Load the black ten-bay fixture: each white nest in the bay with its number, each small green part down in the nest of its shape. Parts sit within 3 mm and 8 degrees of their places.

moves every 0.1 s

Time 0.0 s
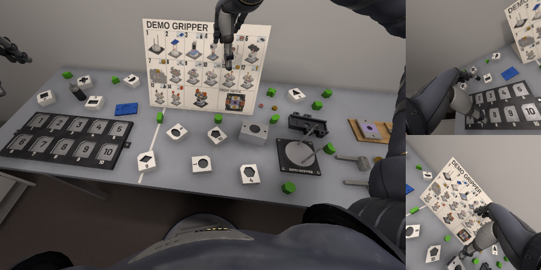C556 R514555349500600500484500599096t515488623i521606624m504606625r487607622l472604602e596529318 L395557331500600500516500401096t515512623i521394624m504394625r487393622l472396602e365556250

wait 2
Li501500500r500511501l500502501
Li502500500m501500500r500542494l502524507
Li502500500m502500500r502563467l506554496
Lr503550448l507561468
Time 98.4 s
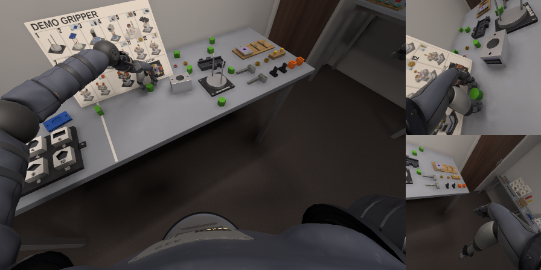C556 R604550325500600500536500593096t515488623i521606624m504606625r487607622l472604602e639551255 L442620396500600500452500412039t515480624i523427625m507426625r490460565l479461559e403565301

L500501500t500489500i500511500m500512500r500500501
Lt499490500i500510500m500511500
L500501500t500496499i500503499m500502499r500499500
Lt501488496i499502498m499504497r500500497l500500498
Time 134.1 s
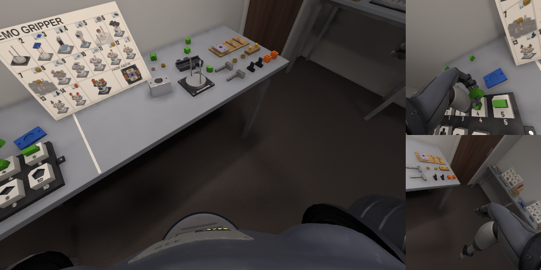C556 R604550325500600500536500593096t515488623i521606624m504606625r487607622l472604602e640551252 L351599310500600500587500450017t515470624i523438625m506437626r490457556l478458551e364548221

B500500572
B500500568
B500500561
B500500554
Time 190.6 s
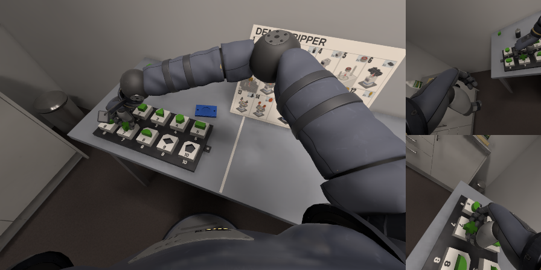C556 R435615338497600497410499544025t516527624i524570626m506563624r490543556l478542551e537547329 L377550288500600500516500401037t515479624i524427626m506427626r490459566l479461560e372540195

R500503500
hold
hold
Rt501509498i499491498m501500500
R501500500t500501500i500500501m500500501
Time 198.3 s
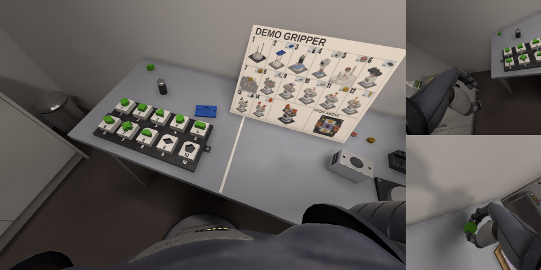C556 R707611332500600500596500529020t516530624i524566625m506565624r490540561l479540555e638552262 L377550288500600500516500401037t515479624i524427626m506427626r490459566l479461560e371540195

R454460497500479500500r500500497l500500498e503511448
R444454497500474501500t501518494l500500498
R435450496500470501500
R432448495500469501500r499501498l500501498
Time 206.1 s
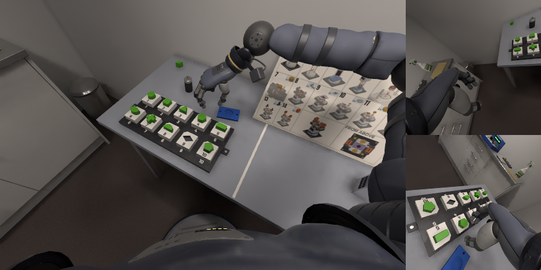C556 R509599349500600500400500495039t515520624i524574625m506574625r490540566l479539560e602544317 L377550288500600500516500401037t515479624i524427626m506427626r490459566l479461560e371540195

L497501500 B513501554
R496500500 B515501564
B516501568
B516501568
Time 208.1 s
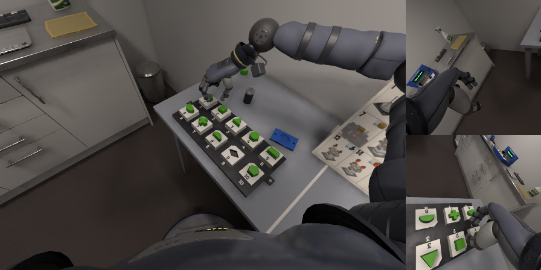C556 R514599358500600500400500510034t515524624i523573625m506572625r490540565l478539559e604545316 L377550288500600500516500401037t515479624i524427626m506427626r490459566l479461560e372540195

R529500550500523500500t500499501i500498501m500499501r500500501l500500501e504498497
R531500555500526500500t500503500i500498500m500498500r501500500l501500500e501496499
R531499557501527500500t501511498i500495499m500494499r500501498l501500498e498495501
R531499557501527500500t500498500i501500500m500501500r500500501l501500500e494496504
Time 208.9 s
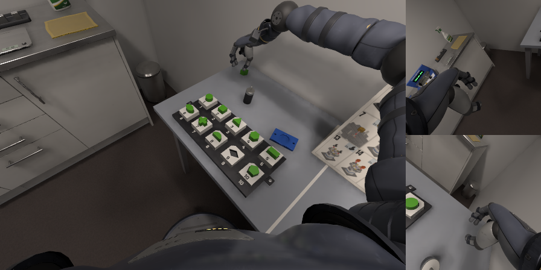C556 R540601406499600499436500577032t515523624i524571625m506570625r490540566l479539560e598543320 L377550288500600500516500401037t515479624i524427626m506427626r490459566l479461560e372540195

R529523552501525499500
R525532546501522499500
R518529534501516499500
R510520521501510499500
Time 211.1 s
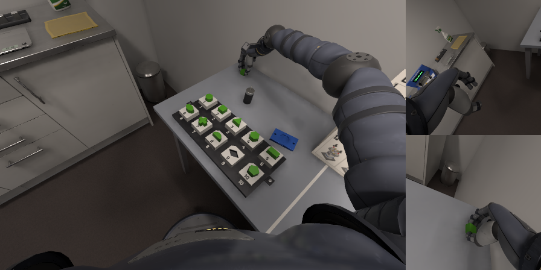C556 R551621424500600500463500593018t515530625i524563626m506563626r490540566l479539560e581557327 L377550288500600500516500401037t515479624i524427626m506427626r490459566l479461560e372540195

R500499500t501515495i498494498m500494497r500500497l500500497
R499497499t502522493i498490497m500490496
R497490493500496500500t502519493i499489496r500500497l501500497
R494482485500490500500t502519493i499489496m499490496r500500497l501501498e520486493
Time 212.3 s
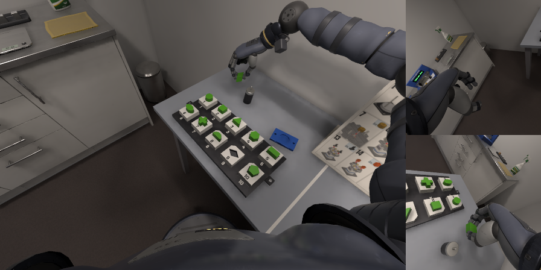C556 R536598380501600502402500521015t515533624i524563625m506563625r490540558l478541552e607547314 L377550288500600500516500401037t515479624i524427626m506427626r490459566l479461560e372540195

R490500435498460501500e510506493
R491500435499460500500r500501499l500501499e507505494
R493501435499461500500e506504495
R494501435498461500500e503502497
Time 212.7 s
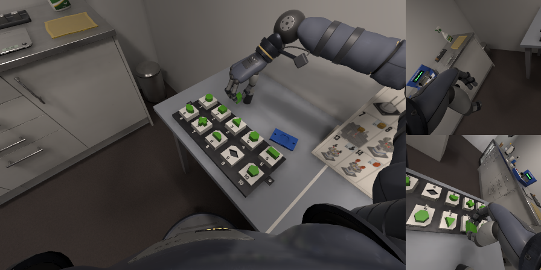C556 R532598353500600501407501464015t515533624i524563625m506563625r490542556l478542551e611549311 L377550288500600500516500401037t515479624i524427626m506427626r490459566l479461560e372540195

R494500436499460500500r500502499
R494501436499460500500
R493503438499462500500e493502507
R492509442498465499500e489502510
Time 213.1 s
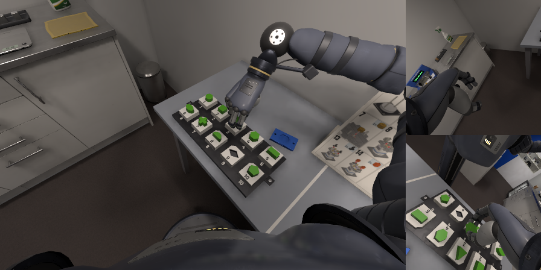C556 R530599326500600501441501419015t515533624i524563625m506563625r490543556l478542550e611550311 L377550288500600500516500401037t515479624i524427626m506427626r490459566l479461560e372540195

R493519455499473499500e487507510
R495528470499481500500e490511508
R497526485499490500500
R499519494499496500500
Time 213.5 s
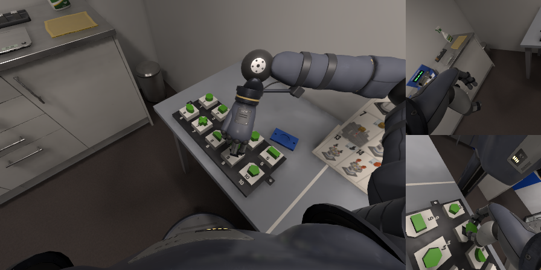C556 R528608312500600501467501405015t515533624i524563625m506563625r490543556l478542550e607553314 L377550288500600500516500401037t515479624i524427626m506427626r490459566l479461560e372540195

R500510499
hold
R500500500
hold
hold
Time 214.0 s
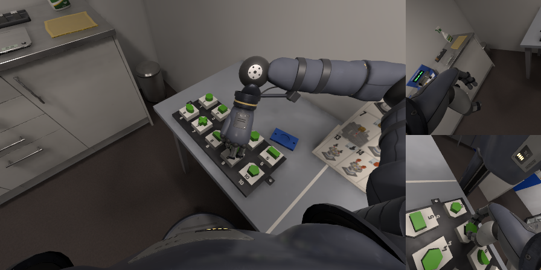C556 R528610311500600500468500405015t515533624i524563625m506563625r490543556l478542550e606554315 L377550288500600500516500401037t515479624i524427626m506427626r490459566l479461560e372540195

R500501501498499498500
R499502503496498497500
R499503503
R500503501499499499500t501518494
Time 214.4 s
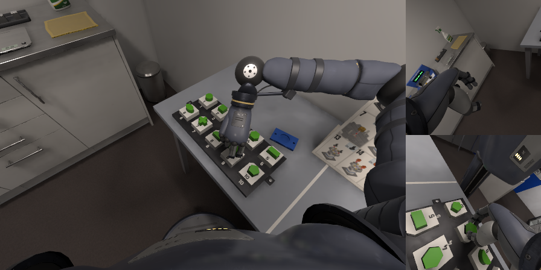C556 R527611312503600496470497405015t515533624i524563625m506563625r490543556l478542550e604555316 L377550288500600500516500401037t515479624i524427626m506427626r490459566l479461560e372540195

R501504500
R500505499
R500505500
R500506500
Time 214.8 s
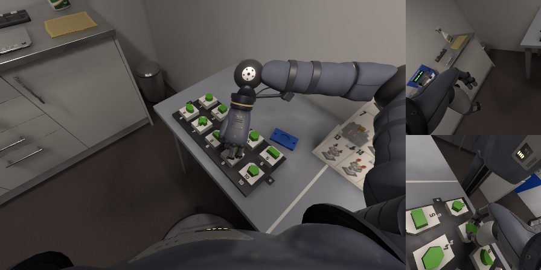C556 R527613312503600496470498405015t515533624i523563625m506563625r490543556l478542550e603556316 L377550288500600500516500401037t515479624i524427626m506427626r490459566l479461560e372540195

R500506500
R500505500
hold
hold
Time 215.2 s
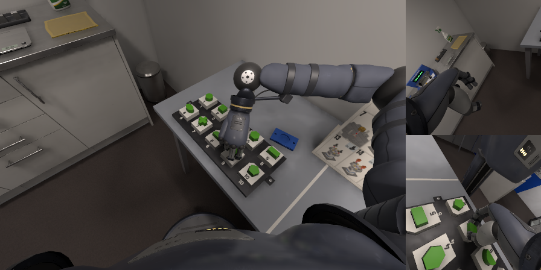C556 R527615312503600496470498405015t515533624i523563625m506563625r490543556l478542550e603557316 L377550288500600500516500401037t515479624i524427626m506427626r490459566l479461560e372540195

Rt501514495i499492497m500492497
R500499500t500505499i500497499m500497499
R500498500t500499500i500501500m500501500
R500498500t500498500i500502500m500502500
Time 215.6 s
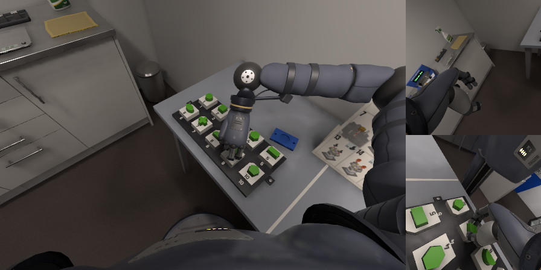C556 R527615312503600497470498405017t514531624i524563625m506563625r490543556l478542550e603556316 L377550288500600500516500401037t515479624i524427626m506427626r490459566l479461560e372540195

R500497500t500497500i500504500m500503500
R501495499501500501500t500497500i500504500m500504500
R501491499t500488500i500512500m500512500r500498504l500498504
R502484500502500501500t501481500i500518500m500518500l500499503
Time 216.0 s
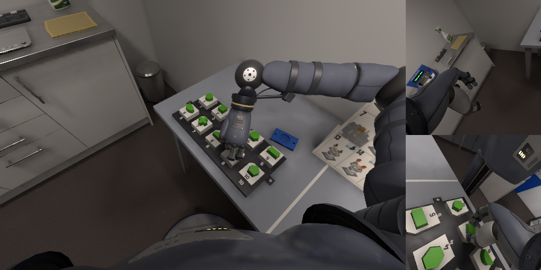C556 R528612312502600497470498404029t514526624i524570625m506570625r490543557l478541551e604556316 L377550288500600500516500401037t515479624i524427626m506427626r490459566l479461560e372540195

R509472503r500498507l501498505
R519461505501500501500i500508500r500499504l501499502e517481488
R534455508501500502500r500500504l500500502e526479478
R545455511r500500502l500500502e529482473
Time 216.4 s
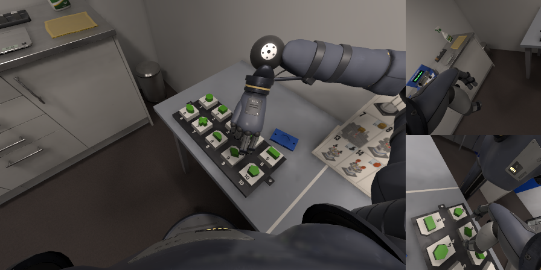C556 R533600314501600500470500404059t515510624i524584625m506584625r490541563l479540555e612549310 L377550288500600500516500401037t515479624i524427626m506427626r490459566l479461560e372540195

R549460512r500500502e526487473
R546467512r500500502l500500502
R534479510l500500502
R521491506
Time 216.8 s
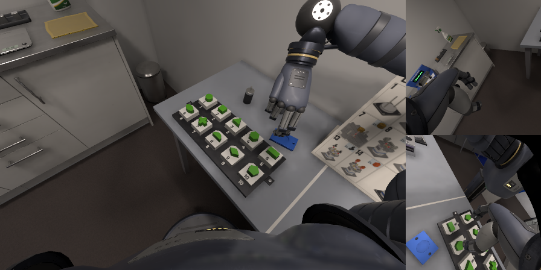C556 R554584319499600500470500405060t515510624i524584625m506584625r490541566l478540558e621545300 L377550288500600500516500401037t515479624i524427626m506427626r490459566l479461560e372540195

R510498503r500499501
hold
Rl501499501
hold
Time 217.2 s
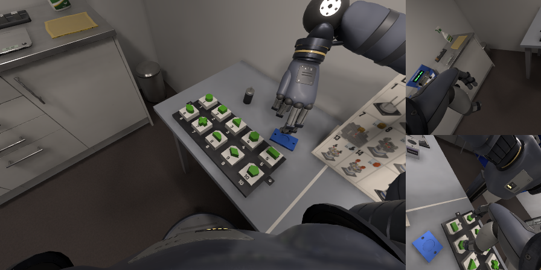C556 R557583320500600500470500405060t515510624i524584625m506584625r490540566l478540559e622545299 L377550288500600500516500401037t515479624i524427626m506427626r490459566l479461560e372540195

hold
hold
hold
hold
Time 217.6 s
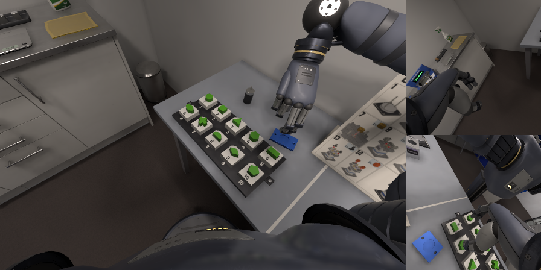C556 R557583320500600500470500404060t515510624i524584625m506584625r490540567l479539560e622545299 L377550288500600500516500401037t515479624i524427626m506427626r490459566l479461560e372540195

hold
hold
hold
hold
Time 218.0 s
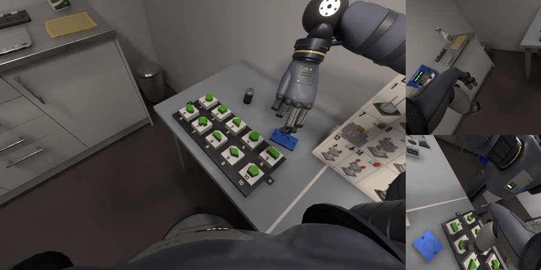C556 R557583320500600500470500404060t515510624i524584625m506584625r490540567l479539560e622545299 L377550288500600500516500401037t515479624i524427626m506427626r490459566l479461560e372540195

done
